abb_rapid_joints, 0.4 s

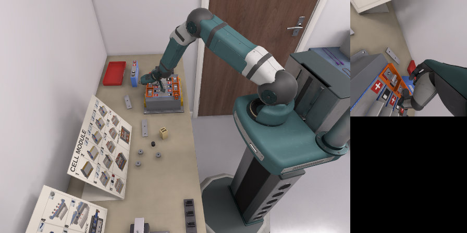R joints 58 65 87 -20 -48, 403 -578 128, -21 -51 -83, 93 -37 -1, 17, tips 17 24 107, 17 70 108, 6 43 74. Torso joints 845. Base. Camera 495 425 936, -16 -65 -74, -97 25 -1
MoveAbsJ [58.0,64.7,87.4,-20.1,-48.1], vmax, fine, tool0;
g_MoveTo 17.1;
Set_thumb [16.9,24.5,106.5];
Set_index [16.9,69.7,107.6];
Set_middle [6.0,43.5,74.1];
Set_torso [844.5];
Set_base [0.0,0.0,0.0];

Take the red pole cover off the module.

MoveAbsJ [63.1,74.1,64.9,-7.7,-48.5], vmax, fine, tool0;
Set_thumb [17.0,24.2,106.6];
Set_index [16.6,69.8,107.6];
Set_middle [6.3,43.5,73.9];
